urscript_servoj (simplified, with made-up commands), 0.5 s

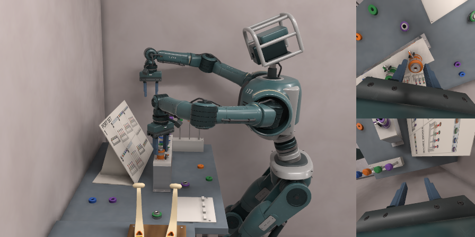R joints 110 23 -105 45 -71 99 -77, 607 -243 1048, -1 0 -100, 99 14 -1, 45. L joints 101 44 -102 100 -83 84 -161, 472 196 921, 1 -1 -100, 59 81 -1, 43. Torso joints 337. Base. Camera 189 1678 1525, 14 -95 -29, -99 -15 2
right: servoj([1.9229, 0.3998, -1.8403, 0.7855, -1.2426, 1.7229, -1.3441])
right: rq_move(151)
left: servoj([1.7678, 0.7718, -1.7788, 1.7488, -1.4422, 1.4657, -2.8137])
left: rq_move(156)
set_torso([0.337])
set_base([0.000, 0.000, 0.0000])

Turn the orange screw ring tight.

right: servoj([1.9239, 0.3994, -1.8401, 0.7841, -1.2424, 1.7244, -1.3448])
left: servoj([1.7963, 0.7725, -1.8145, 1.7497, -1.4199, 1.4438, -1.7384])
set_base([0.000, 0.000, -0.0003])
